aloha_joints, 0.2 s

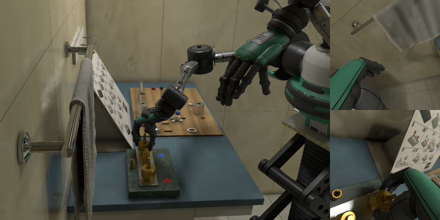R joints 89 33 -89 83 50 -103 117, 595 -215 73, -1 -1 -100, 36 -93 0, 36, tips 17 21 125, 25 72 126, 6 72 125, -10 43 56, -22 42 51. L joints 99 40 -46 93 62 -108 37, 561 206 402, 0 0 -100, -100 0 0, 96, tips 15 12 123, 21 -106 124, 4 -106 125, -13 -107 122, -28 -104 102. Torso joints 213. Base. Camera 1053 780 669, -43 -81 -39, -89 45 5
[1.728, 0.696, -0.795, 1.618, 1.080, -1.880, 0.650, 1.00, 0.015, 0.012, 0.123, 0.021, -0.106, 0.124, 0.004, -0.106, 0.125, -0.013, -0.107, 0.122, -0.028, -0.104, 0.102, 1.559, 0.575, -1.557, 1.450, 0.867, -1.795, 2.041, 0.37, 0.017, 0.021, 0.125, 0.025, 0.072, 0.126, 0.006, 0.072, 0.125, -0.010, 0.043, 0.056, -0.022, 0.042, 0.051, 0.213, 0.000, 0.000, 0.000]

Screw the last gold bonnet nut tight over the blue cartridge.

[1.728, 0.696, -0.795, 1.618, 1.080, -1.880, 0.650, 1.00, 0.015, 0.012, 0.123, 0.021, -0.106, 0.124, 0.004, -0.106, 0.125, -0.013, -0.107, 0.122, -0.028, -0.104, 0.102, 1.563, 0.647, -1.573, 1.549, 0.829, -1.694, 1.904, 0.40, 0.017, 0.020, 0.124, 0.024, 0.072, 0.126, 0.006, 0.073, 0.125, -0.010, 0.042, 0.056, -0.021, 0.042, 0.051, 0.213, 0.000, 0.000, 0.000]
